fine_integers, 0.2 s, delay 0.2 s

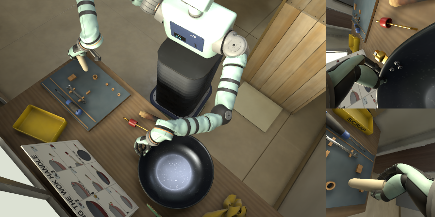R 507 -367 165, -31 -24 -92, 73 -68 -7, 24, tips 13 22 104, 18 58 105, 3 58 105. L 701 139 83, 46 28 -84, -11 96 26, 0, tips 13 -34 103, 18 -43 105, 3 -43 103. Base. Camera 905 305 1070, -39 -20 -90, -55 83 6
50723,-36655,16548,27297,12009,-5996,2377,1257,2151,10448,1784,5815,10545,301,5761,10472,70114,13887,8250,-623,26180,3834,0,1265,-3412,10319,1781,-4269,10453,343,-4338,10307,0,0,0

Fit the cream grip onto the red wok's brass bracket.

54236,-28136,16326,27795,15128,-2668,879,1358,4051,9848,1704,4565,10196,377,5219,10282,70099,13845,8354,-637,26164,3810,43,2013,-7514,7213,1478,-1653,8748,549,-2331,8785,6,2,0
